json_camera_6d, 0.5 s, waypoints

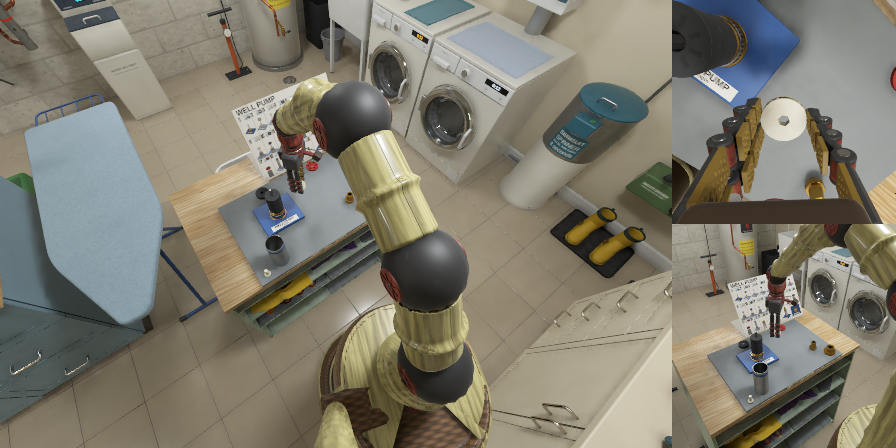R -134 -150 992, -1 48 88, 23 -85 47, 43. Camera 1732, 0 -49 -87
{"arm": {"position": [-0.134, -0.150, 0.992], "rotation": [-0.974, -0.203, 0.100, 0.226, -0.854, 0.468], "gripper": 0.043}}

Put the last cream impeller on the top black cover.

{"arm": {"position": [-0.202, -0.151, 0.901], "rotation": [-0.632, -0.679, 0.373, 0.775, -0.548, 0.315], "gripper": 0.034}}
